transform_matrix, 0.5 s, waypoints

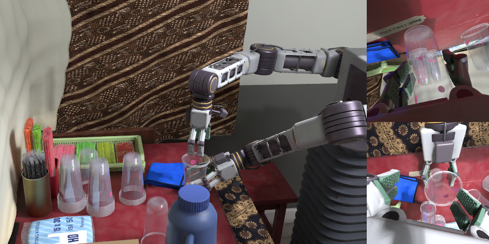R 686 32 206, 0 -1 -100, 38 93 -1, 112. L 703 68 94, 91 -1 -42, 1 100 0, 70. Camera 993 1323 930, -17 -89 -43, -98 17 4
right matrix: -0.927 0.376 0.001 0.686 0.376 0.927 -0.006 0.032 -0.003 -0.005 -1.000 0.206; gripper: 0.112
left matrix: -0.419 0.005 0.908 0.703 -0.001 1.000 -0.006 0.068 -0.908 -0.004 -0.419 0.094; gripper: 0.070

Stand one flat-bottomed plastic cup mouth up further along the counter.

right matrix: -0.927 0.376 0.001 0.687 0.376 0.927 -0.007 0.033 -0.003 -0.006 -1.000 0.200; gripper: 0.072
left matrix: -0.419 0.005 0.908 0.704 0.000 1.000 -0.006 0.068 -0.908 -0.003 -0.419 0.094; gripper: 0.069
